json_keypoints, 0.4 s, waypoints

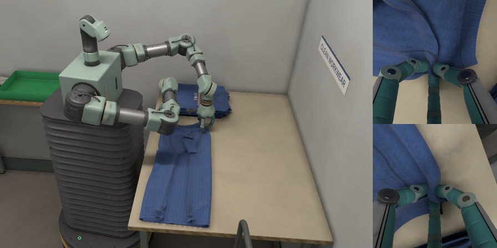R 321 174 818, -1 0 -100, -55 84 0, 10, tips 0 -19 146, 8 3 148, -11 6 148. L 512 198 817, 0 -1 -100, -79 62 -1, 8, tips 0 6 147, 15 -10 146, -10 -8 148. Base. Camera 658 -1330 1936, -13 80 -58, 98 18 4
{"right": {"points": [322.3, 173.6, 937.6, 329.7, 161.3, 817.6, 313.3, 186.3, 817.7], "thumb": [0.0, -18.8, 146.3], "index": [7.5, 2.9, 148.0], "middle": [-10.6, 5.6, 147.6]}, "left": {"points": [511.9, 198.6, 937.4, 501.1, 206.6, 817.4, 523.3, 189.2, 817.5], "thumb": [0.0, 5.6, 147.5], "index": [15.0, -9.7, 145.7], "middle": [-10.1, -8.0, 147.9]}, "base": [0.0, 0.0, 0.000]}

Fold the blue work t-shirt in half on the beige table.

{"right": {"points": [323.7, 172.8, 936.1, 335.6, 153.4, 816.0, 310.2, 192.3, 816.2], "thumb": [0.0, 7.0, 131.9], "index": [-26.8, -15.8, 117.5], "middle": [22.8, -13.2, 119.1]}, "left": {"points": [511.5, 198.7, 936.2, 492.2, 213.2, 816.2, 530.2, 183.5, 816.2], "thumb": [0.0, -21.8, 128.0], "index": [-15.4, 9.2, 123.9], "middle": [23.3, 13.0, 118.5]}}
